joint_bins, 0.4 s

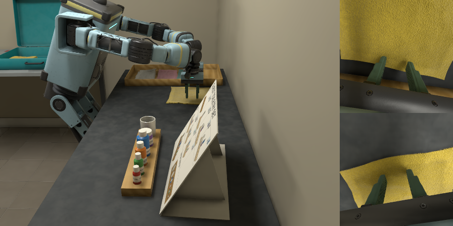R joints 105 28 -97 76 -95 77 -39, 577 -171 36, 0 0 -100, -100 3 0, 41. L joints 100 6 -87 60 77 -83 -37, 582 20 38, 1 -1 -100, -100 3 -1, 41. Torso joints 431. Base. Camera 593 -1735 624, -8 91 -40, 100 7 -2

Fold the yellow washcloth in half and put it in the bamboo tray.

124 126 127 125 126 124 127 96 127 126 122 122 131 135 126 96 128 128 128 128
